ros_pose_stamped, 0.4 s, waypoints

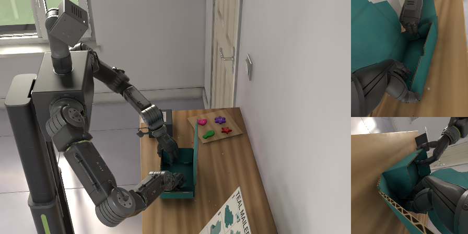R 439 -113 34, 47 -3 -88, 7 100 0, 0, tips 7 34 103, 14 42 105, 5 38 53, -9 36 47, -18 35 43. L 389 76 42, -8 7 -99, -75 65 11, 47, tips 13 -11 105, 18 -73 105, 3 -69 105, -10 -67 102, -22 -68 91. Base. Camera 363 -1424 1397, 4 80 -60, 100 -6 -2
right_pose: {position: {x: 0.4392, y: -0.1133, z: 0.0336}, orientation: {x: 0.035, y: 0.969, z: -0.007, w: 0.244}}
right_gripper: {position: 0.0000}
right_thumb: {thumb_x: 0.0068, thumb_y: 0.0342, thumb_z: 0.1028}
right_index: {index_x: 0.0143, index_y: 0.0425, index_z: 0.1052}
right_middle: {middle_x: 0.0053, middle_y: 0.0376, middle_z: 0.0526}
right_ring: {ring_x: -0.0086, ring_y: 0.0363, ring_z: 0.0469}
right_little: {little_x: -0.0183, little_y: 0.0348, little_z: 0.0428}
left_pose: {position: {x: 0.3894, y: 0.0762, z: 0.0423}, orientation: {x: 0.414, y: -0.909, z: -0.051, w: 0.023}}
left_gripper: {position: 0.0472}
left_thumb: {thumb_x: 0.0128, thumb_y: -0.0110, thumb_z: 0.1046}
left_index: {index_x: 0.0176, index_y: -0.0732, index_z: 0.1054}
left_middle: {middle_x: 0.0034, middle_y: -0.0686, middle_z: 0.1052}
left_ring: {ring_x: -0.0098, ring_y: -0.0665, ring_z: 0.1025}
left_little: {little_x: -0.0223, little_y: -0.0680, little_z: 0.0913}
base: {forward: 0.0000, left: 0.0000, turn_left: 0.000}

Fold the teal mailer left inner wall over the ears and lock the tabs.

right_pose: {position: {x: 0.4374, y: -0.1127, z: 0.0330}, orientation: {x: 0.033, y: 0.969, z: -0.009, w: 0.244}}
right_thumb: {thumb_x: 0.0163, thumb_y: 0.0671, thumb_z: 0.0819}
right_index: {index_x: 0.0221, index_y: 0.0074, index_z: 0.0791}
right_middle: {middle_x: 0.0053, middle_y: 0.0376, middle_z: 0.0525}
right_ring: {ring_x: -0.0089, ring_y: 0.0357, ring_z: 0.0465}
right_little: {little_x: -0.0179, little_y: 0.0348, little_z: 0.0428}
left_pose: {position: {x: 0.3899, y: 0.0762, z: 0.0414}, orientation: {x: 0.414, y: -0.909, z: -0.051, w: 0.024}}
left_gripper: {position: 0.0452}
left_thumb: {thumb_x: 0.0124, thumb_y: -0.0125, thumb_z: 0.1045}
left_index: {index_x: 0.0173, index_y: -0.0724, index_z: 0.1055}
left_ring: {ring_x: -0.0100, ring_y: -0.0666, ring_z: 0.1025}
left_little: {little_x: -0.0231, little_y: -0.0682, little_z: 0.0914}
base: {forward: -0.0001, left: 0.0000, turn_left: 0.000}
